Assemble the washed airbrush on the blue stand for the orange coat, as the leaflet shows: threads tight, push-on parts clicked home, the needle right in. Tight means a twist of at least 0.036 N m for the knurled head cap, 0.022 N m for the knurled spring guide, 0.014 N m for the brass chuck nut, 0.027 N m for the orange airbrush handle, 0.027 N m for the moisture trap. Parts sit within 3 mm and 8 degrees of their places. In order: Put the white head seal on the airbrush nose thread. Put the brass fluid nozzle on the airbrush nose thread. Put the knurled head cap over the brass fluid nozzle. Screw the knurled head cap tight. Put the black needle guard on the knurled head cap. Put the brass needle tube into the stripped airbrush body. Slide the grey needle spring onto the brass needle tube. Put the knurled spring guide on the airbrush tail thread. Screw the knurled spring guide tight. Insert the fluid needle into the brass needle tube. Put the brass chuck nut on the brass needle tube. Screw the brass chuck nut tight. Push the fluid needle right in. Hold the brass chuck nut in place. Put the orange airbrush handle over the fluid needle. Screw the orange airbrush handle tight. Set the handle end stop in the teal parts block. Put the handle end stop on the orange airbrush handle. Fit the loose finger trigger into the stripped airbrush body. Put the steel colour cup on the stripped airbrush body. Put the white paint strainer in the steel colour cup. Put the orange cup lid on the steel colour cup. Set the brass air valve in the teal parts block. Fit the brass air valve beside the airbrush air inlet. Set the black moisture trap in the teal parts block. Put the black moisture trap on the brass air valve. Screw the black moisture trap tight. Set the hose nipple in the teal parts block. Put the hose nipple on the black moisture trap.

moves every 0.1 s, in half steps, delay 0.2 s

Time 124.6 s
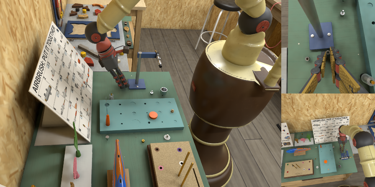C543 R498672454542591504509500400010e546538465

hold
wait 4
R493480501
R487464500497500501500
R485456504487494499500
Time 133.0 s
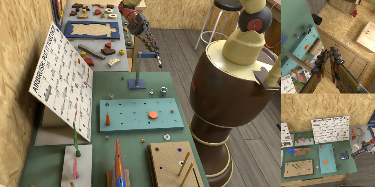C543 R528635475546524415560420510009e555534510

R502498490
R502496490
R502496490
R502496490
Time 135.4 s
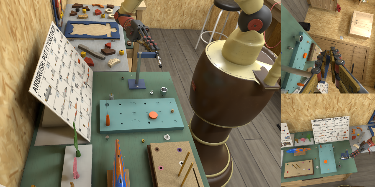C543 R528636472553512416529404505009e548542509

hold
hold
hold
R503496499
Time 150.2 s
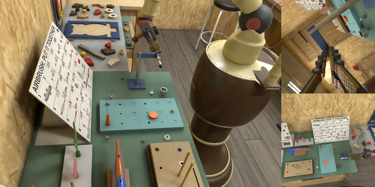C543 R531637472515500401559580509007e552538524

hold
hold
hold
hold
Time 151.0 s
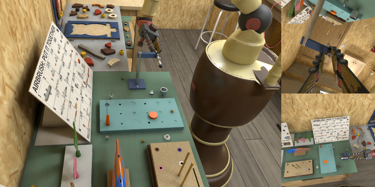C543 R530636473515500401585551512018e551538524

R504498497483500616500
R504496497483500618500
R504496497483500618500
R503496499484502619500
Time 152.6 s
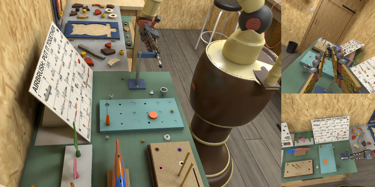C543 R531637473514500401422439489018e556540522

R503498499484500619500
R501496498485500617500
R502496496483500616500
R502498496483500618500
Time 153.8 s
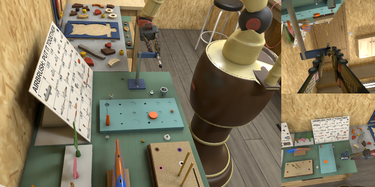C543 R530636473515500401599496515018e561543518

R504496497500500500500
hold
Re481498509
hold
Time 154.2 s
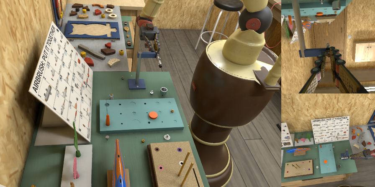C543 R531637473515500401599501515008e562543518

hold
R498496499500502500497
hold
hold
hold
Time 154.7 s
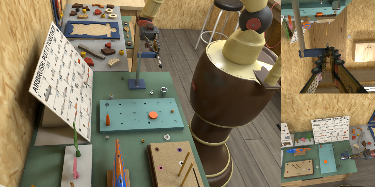C543 R531637473515500401599501515008e561542519

hold
hold
R498496499506502454500
R498496499512502408500
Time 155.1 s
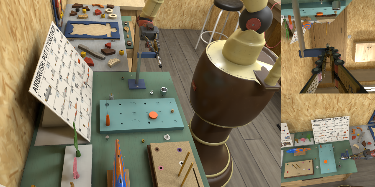C543 R531637473515500401599501515007e561542519

R498496499517502384500
R498496499517500382500
R498494499516500381500
R498494499516502381500
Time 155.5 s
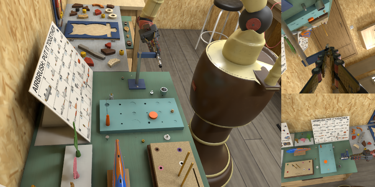C543 R531637473515500401587453513007e559542520

R498494499516502381500
R498494499517502382500
R498494499516502381500
R498494499516502381500
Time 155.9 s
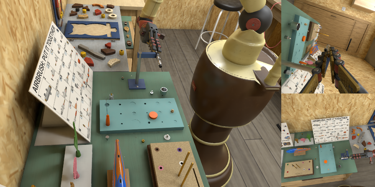C543 R531637473515500401525403504007e558541521

R498494499516502381500
R498492499516502381500
R498492499516502381500
R498492499516502381500
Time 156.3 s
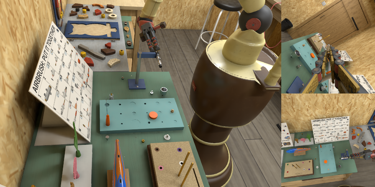C543 R531637473515500401447416492007e556540521

R496492498516502381500
R496492498516502381500
R496492498516502381500
R496494498516502381500
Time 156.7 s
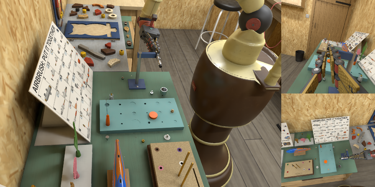C543 R531637473515500401403483485007e555539522

R496494498516502381500
R496494498517502382500
R496494498517500382500
R496494498516502381500
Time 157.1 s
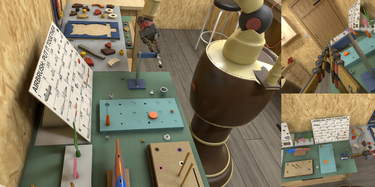C543 R531637472515500401422561488007e553539523

R496494498516502380500
R496494498518502381500
R496496498517502382500
R496496498517502382500
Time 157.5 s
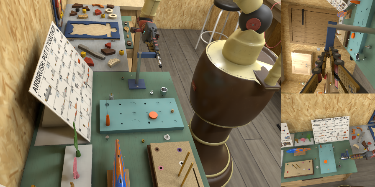C543 R531636472515500401492600499007e552538523

R498496499516502381500
R498496499517502389511
R498496499510502427500
R498494499505500469500
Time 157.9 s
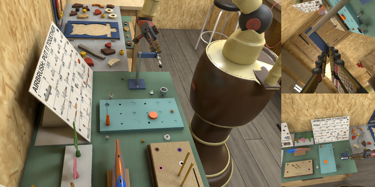C543 R531637472515500401567573510007e551538524

hold
hold
hold
R503498499498502508500
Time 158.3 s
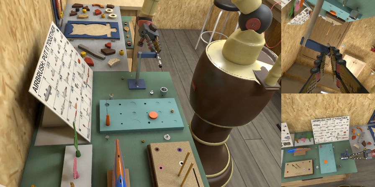C543 R530636473515500401587548513016e551537524

R503498499492502545500
R503498499488500587500
R503496499485500612500
R503496499484500619500
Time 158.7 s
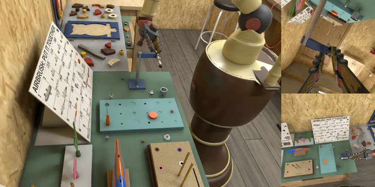C543 R530636473514500401581557511018e551538524

R504496497484500619500
R504498497484500619500
R504498497483500618500
R503498499483500618500
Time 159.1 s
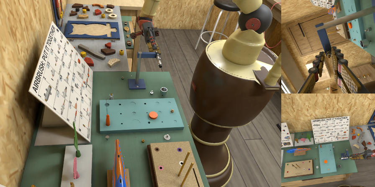C543 R530636473514500401515599502018e553538523

R503496499484500619500
R503496499484500619500
R504498497485500617500
R503498499485500617500
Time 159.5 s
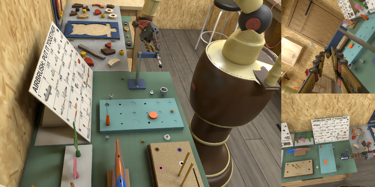C543 R530636473514500401437577491018e553538523

R503498499484500619500
R503498499483498618500
R501498498483500618500
R502498496484500619500
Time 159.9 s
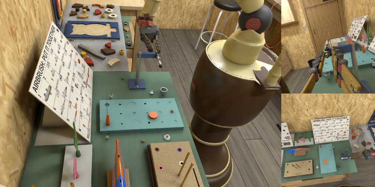C543 R531636473514500401401506486018e555539522

R502498496484500619500
R503496499486500610488
R503498499491500571500
R503498499497500530500
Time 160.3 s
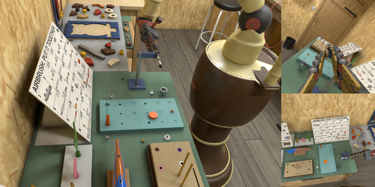C543 R530636473514500401430430490018e556540521

Re485502504
hold
hold
hold
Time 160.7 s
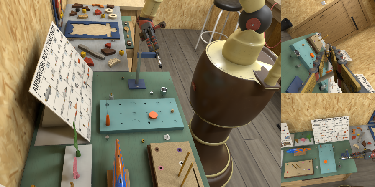C543 R531637473514500401455411493014e556540521

hold
hold
R501494498498500499496
hold
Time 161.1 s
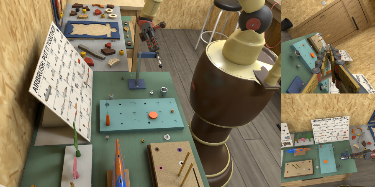C543 R531637473515500401455411493009e556540521

R498494499500502500504
hold
hold
hold
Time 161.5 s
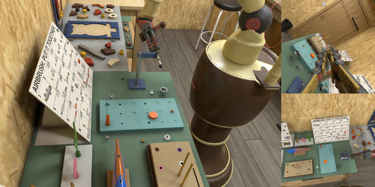C543 R531637473515500401455411493008e556540521

hold
hold
R498494499501500478500
R499494497504500453500
R499494497510502423500
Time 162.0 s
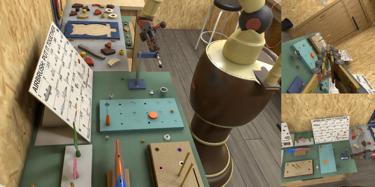C543 R531637473515501401455411493008e556540521

R499494497513502407500
R499494497511502419500
R496494498507502443500
R496494498506502459500
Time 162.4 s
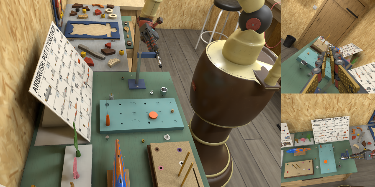C543 R531637473515500401420441488008e555540522

R496494498504502462500
R496494498504502462500
R496494498505502460500
R496494498508502446500
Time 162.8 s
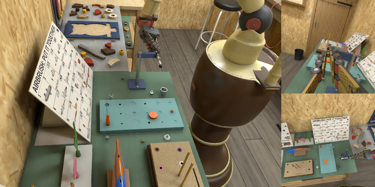C543 R531637473515500401405472485008e555539522

R496494498510502432500
R496494498511502424500
R496494498510502421500
R496494498510502421500
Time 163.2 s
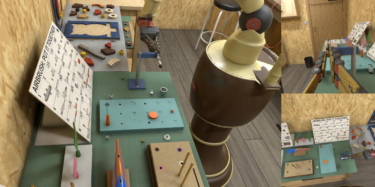C543 R531637473515500401402508485008e554539522

R496494498510502421500
R496494498512502422500
R496494498512502422500
R496494498512502422500
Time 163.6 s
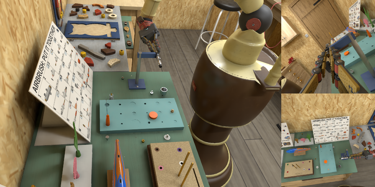C543 R531637473516500401420559487007e553539523

R496494498510502421500
R496494498510502421500
R496494498511502424500
R496494498511502424500
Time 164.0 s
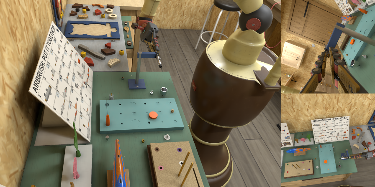C543 R531636473516500401463593494007e552538523

R496494498512502422500
R496496498511504419500
R498494499511502425500
R503496499499500513500
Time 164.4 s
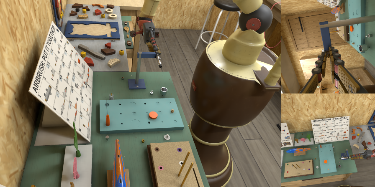C543 R531636473515500401515599502007e552538523

hold
hold
hold
hold
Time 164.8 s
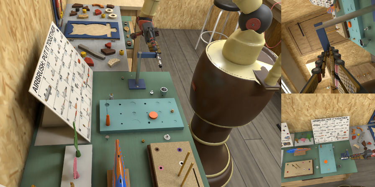C543 R531636473515500401524597504008e552538523

R501496494503500470500
R499496493508502440500
R500496491511502424500
R499496493511502425500
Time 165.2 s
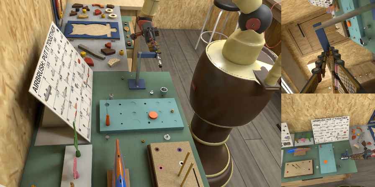C543 R531637473515500401535593505008e552538523

R499496493506502450500
hold
hold
hold
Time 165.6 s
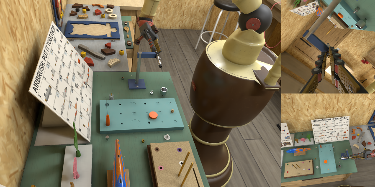C543 R531637472515500401570571510008e551538524

R500494496
R500494496501500498514
R500494496501500498511
hold
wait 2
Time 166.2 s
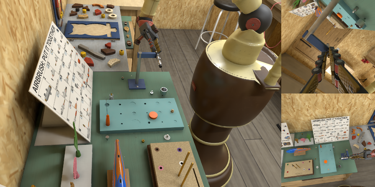C543 R531637472515501401570570511008e552537523

R502496496
hold
hold
hold
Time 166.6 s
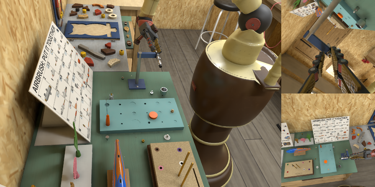C543 R530636472515501401570570511019e552537523

hold
hold
R500498515
R493500534501500503500
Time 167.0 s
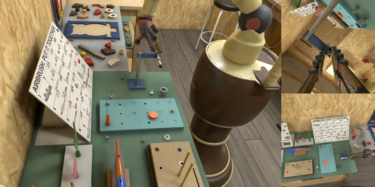C543 R530636472515500401570570511019e552537523

R473506543510500511500
R452514533521496521500
R425518505530488534500
R409520477533482542500
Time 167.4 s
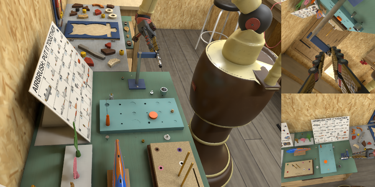C543 R528637478514503401569572512019e552538526

R406516452535476547500
R415510436537472548500
R430500419537470548500
R441494409537470548500
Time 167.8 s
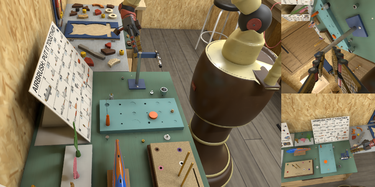C543 R509642474523532408540583539019e549534516

R449488401538470546500
R457486398537470544500
R463484395535470543500
R470484393536468541500
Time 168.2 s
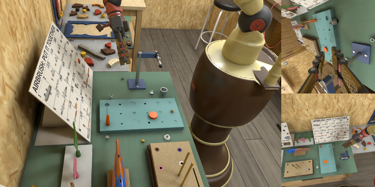C543 R496641455526562426502576564019e550524497

R475484393537466539500
R477484392538466537500
R480486396538464537500
R483488399539462536500
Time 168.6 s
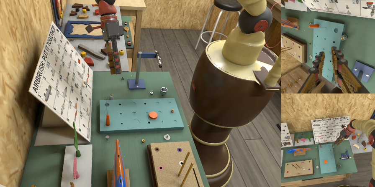C543 R490639434520584450467554577019e557515477

R487492410538458533500
R490498422537456529500
R492502446536456523500
R496508467531460519500
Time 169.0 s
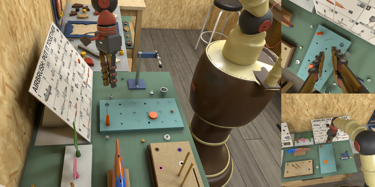C543 R487638415510596475439526575019e563512458

R500516487521472512500
R503524499511486505500
R503516504504494502500
hold
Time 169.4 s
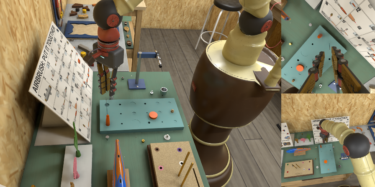C543 R485641407501600499418501558019e565514447

hold
hold
hold
hold
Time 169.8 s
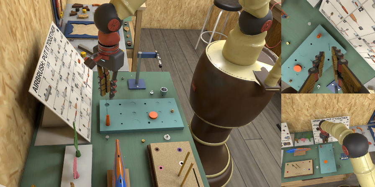C543 R485643407500600500417500556019e565515446

hold
R501496507
hold
R501496507
hold
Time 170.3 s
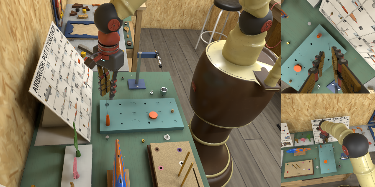C543 R485643407500600500417500556019e565515446

hold
R502498501
R496510498504500495500
R494524495509502491500
R494532495508502493500
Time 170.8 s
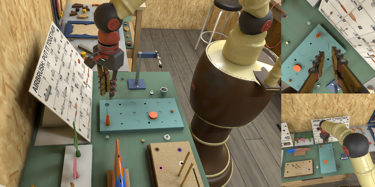C543 R485643407500600500417500556019e565515446

R498530499
R502516505
R506504507
R503496504
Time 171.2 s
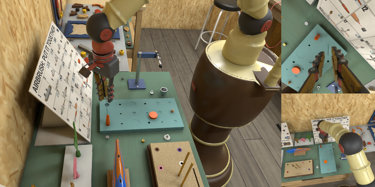C543 R484649406505600505418501557019e560521443

hold
R500498500500500500481
hold
hold
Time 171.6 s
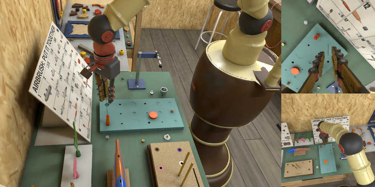C543 R484650407504600504418501557019e559521443

hold
hold
hold
hold
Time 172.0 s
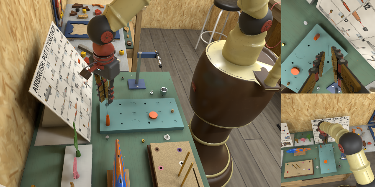C543 R484650407505600504418501557015e559521443

hold
hold
hold
hold
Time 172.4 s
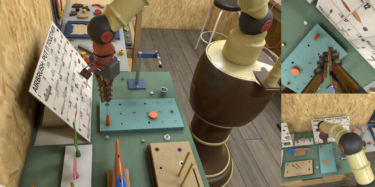C543 R484650407505600504418501557001e559521443

hold
R502476501
R501458503497500501500
R501448512491502500500
R508458530482504500500
